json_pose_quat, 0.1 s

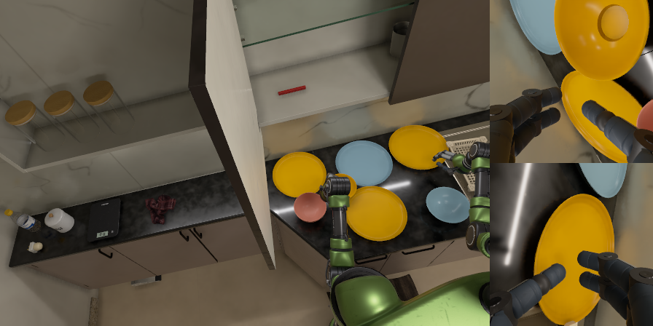R 692 -383 95, 65 38 -66, 59 29 75, 12, tips 0 -14 144, 12 15 145, -12 15 145. L 669 126 144, 73 -19 -66, -48 54 -69, 20, tips 0 19 145, 12 -18 147, -12 -18 147. Base. Camera -32 356 1474, 56 8 -83, -12 -98 -18
{"right": {"position": [0.692, -0.383, 0.095], "rotation": [0.198, 0.471, 0.779, 0.363], "gripper": 0.012, "thumb": [0.000, -0.014, 0.144], "index": [0.012, 0.015, 0.145], "middle": [-0.012, 0.015, 0.145]}, "left": {"position": [0.669, 0.126, 0.144], "rotation": [0.315, -0.396, 0.820, -0.267], "gripper": 0.020, "thumb": [0.000, 0.019, 0.145], "index": [0.012, -0.018, 0.147], "middle": [-0.012, -0.018, 0.147]}, "base": [0.000, 0.000, 0.000]}

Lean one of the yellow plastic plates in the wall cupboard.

{"right": {"position": [0.687, -0.424, 0.074], "rotation": [0.216, 0.510, 0.765, 0.329], "gripper": 0.020, "thumb": [0.000, -0.019, 0.145], "index": [0.012, 0.018, 0.147], "middle": [-0.012, 0.018, 0.147]}, "left": {"position": [0.615, 0.060, 0.133], "rotation": [0.318, -0.473, 0.771, -0.283], "thumb": [0.000, 0.019, 0.146]}}
